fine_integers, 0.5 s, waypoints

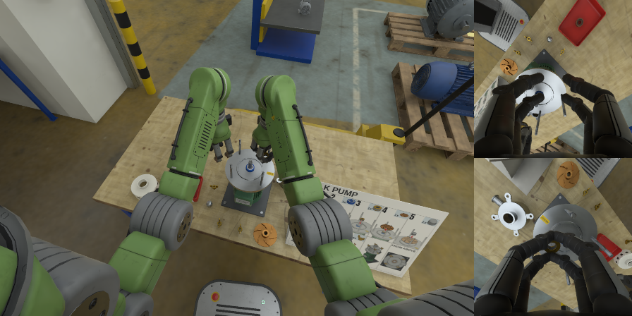R 530 -44 1047, -1 -1 -100, -56 83 0, 0, tips 20 -2 146, 18 6 147, -18 0 144, -18 -7 147. L 520 107 1065, 0 -1 -100, 83 56 0, 27, tips 18 22 147, 18 -22 147, -18 -22 147, -18 22 147. Base. Head 6 56. Camera 105 7 1648, 56 5 -83, 10 -100 0
53031,-4417,104661,9205,-29948,77,0,1956,-234,14623,1842,561,14709,-1842,-34,14447,-1842,-661,14689,51973,10685,106530,14690,27676,-112,2735,1810,2164,14664,1842,-2171,14657,-1842,-2192,14690,-1842,2205,14672,0,0,0,967,9748

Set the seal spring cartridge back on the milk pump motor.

53752,257,102225,9244,-30040,-17,0,1802,59,14507,1842,-138,14404,-1842,-209,14409,-1842,-175,14471,49985,22377,106574,14733,27753,-63,2719,1807,2179,14672,1842,-2174,14665,-1842,-2199,14619,-1842,2150,14672,-17,4,1,963,9748
